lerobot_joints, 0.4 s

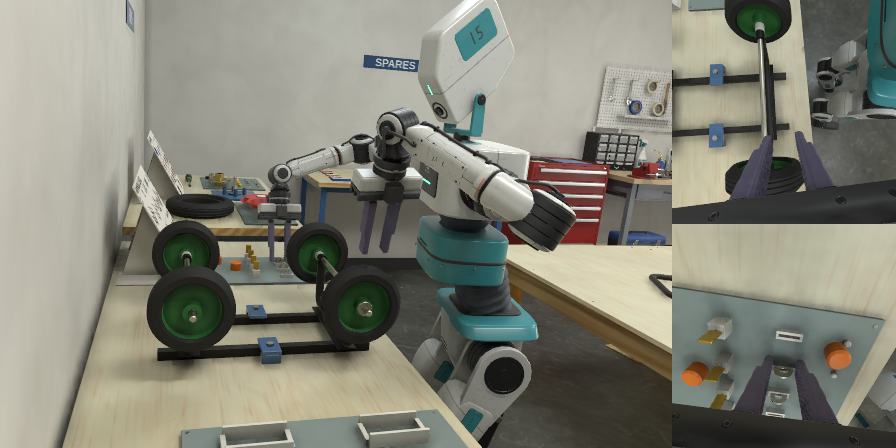R joints 94 51 -112 78 115 -69 -83, 511 -289 22, -6 30 -95, -98 -20 -1, 34. L joints 80 88 -52 124 118 -100 -31, 314 315 234, 4 -30 -95, -96 -28 4, 34. Torso joints 351. Base. Camera 494 1461 533, -8 -97 -22, -99 7 8
{"right_j1.pos": 94.3, "right_j2.pos": 51.4, "right_j3.pos": -111.8, "right_j4.pos": 78.3, "right_j5.pos": 115.2, "right_j6.pos": -69.0, "right_j7.pos": -82.5, "right_grip.pos": 26, "left_j1.pos": 80.1, "left_j2.pos": 87.6, "left_j3.pos": -51.6, "left_j4.pos": 123.5, "left_j5.pos": 118.4, "left_j6.pos": -100.3, "left_j7.pos": -30.7, "left_grip.pos": 26, "t1.pos": 351.3, "forward.pos": 0.0, "left.pos": 0.0, "turn_left.pos": 0.0}

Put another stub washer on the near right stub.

{"right_j1.pos": 94.5, "right_j2.pos": 51.4, "right_j3.pos": -111.7, "right_j4.pos": 78.4, "right_j5.pos": 115.2, "right_j6.pos": -69.2, "right_j7.pos": -82.4, "right_grip.pos": 0, "left_j1.pos": 80.1, "left_j2.pos": 87.6, "left_j3.pos": -51.5, "left_j4.pos": 123.5, "left_j5.pos": 118.4, "left_j6.pos": -100.3, "left_j7.pos": -30.7, "left_grip.pos": 27, "t1.pos": 351.4, "forward.pos": -0.1, "left.pos": -0.2, "turn_left.pos": 0.0}
